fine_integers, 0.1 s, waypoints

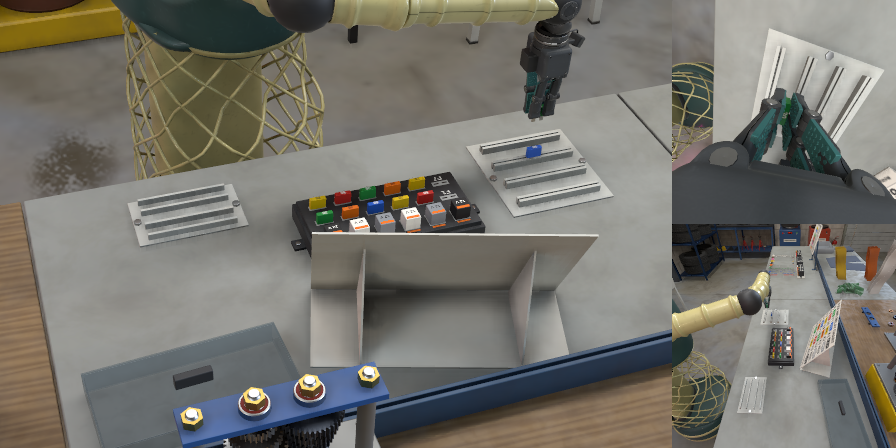R 712 285 114, 0 1 -100, 96 -27 0, 8. Base. Camera 1934 -1038 1336, -62 43 -66, 56 83 2
71247,28488,11388,-24958,-19013,-73,825,0,0,0

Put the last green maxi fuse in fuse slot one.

73165,19521,12875,-24968,-19012,-7,41,-9,2,-1
